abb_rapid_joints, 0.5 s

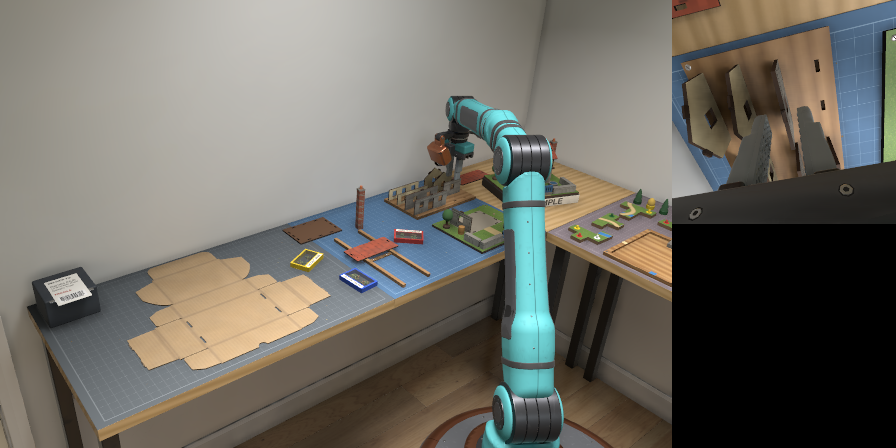R joints 33 24 76 0 79 -123, 764 -451 84, 0 0 -100, -100 0 0, 24. Base. Camera -553 1078 942, 69 -55 -47, -61 -79 3
MoveAbsJ [32.7,24.0,76.1,0.3,79.5,-122.6], vmax, fine, tool0;
g_MoveTo 24.4;
Set_base [0.0,0.0,0.0];

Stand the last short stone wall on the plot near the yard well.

MoveAbsJ [32.7,24.5,78.2,0.0,77.4,-122.5], vmax, fine, tool0;
